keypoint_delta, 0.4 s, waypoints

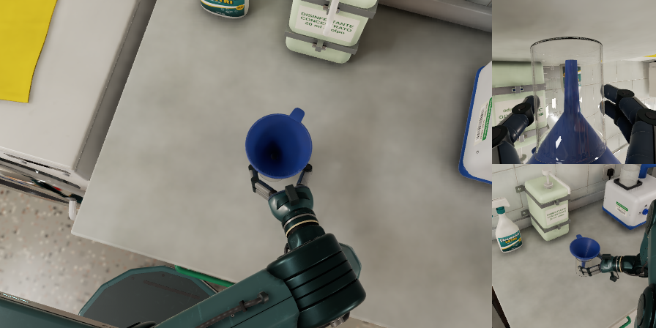R 60 895 226, -28 37 88, -95 -1 -30, 63, tips 0 -43 122, 10 33 123, -10 34 123. Camera 1875, 1 97 24, 100 -1 0

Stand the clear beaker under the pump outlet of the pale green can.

R515502584541501490563501530t500516499i500487499m500486499
